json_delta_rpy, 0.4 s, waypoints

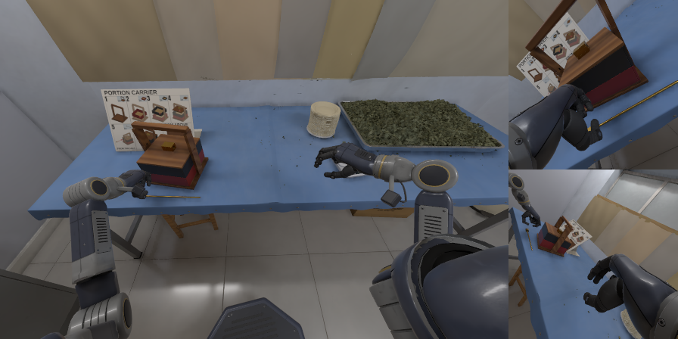R 431 -301 985, 44 30 -85, 69 49 53, 26, tips 15 27 124, 23 67 125, 6 67 125, -10 40 66, -22 39 60. L 602 298 821, 16 -3 -99, -96 21 -17, 8, tips 17 -30 106, 18 -63 107, 6 -44 74, -10 -40 66, -21 -39 60. Base. Head -12 47. Camera 111 -17 1382, 67 -14 -73, -21 -98 0

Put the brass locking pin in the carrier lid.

{"right": {"thumb": {"thumb_x": -0.4, "thumb_y": -0.8, "thumb_z": 0.0}, "index": {"index_x": -0.2, "index_y": -0.1, "index_z": -0.2}, "middle": {"middle_x": 0.0, "middle_y": 0.1, "middle_z": 0.0}, "ring": {"ring_x": -0.1, "ring_y": -0.1, "ring_z": 0.0}, "little": {"little_x": 0.3, "little_y": 0.0, "little_z": 0.0}}, "left": {"position": {"x": 20.0, "y": -3.4, "z": -69.5}, "rotation": {"roll": 0.0, "pitch": -0.4, "yaw": -0.4}, "grip": 0.09, "thumb": {"thumb_x": 0.0, "thumb_y": 0.3, "thumb_z": -0.1}, "index": {"index_x": -0.4, "index_y": 0.3, "index_z": -0.1}, "middle": {"middle_x": -0.1, "middle_y": 0.3, "middle_z": -0.7}, "ring": {"ring_x": 0.1, "ring_y": -0.5, "ring_z": -0.1}, "little": {"little_x": 0.3, "little_y": -0.4, "little_z": -0.2}}, "base": {"forward": 0.0, "left": 0.1, "turn_left": 0.0}}
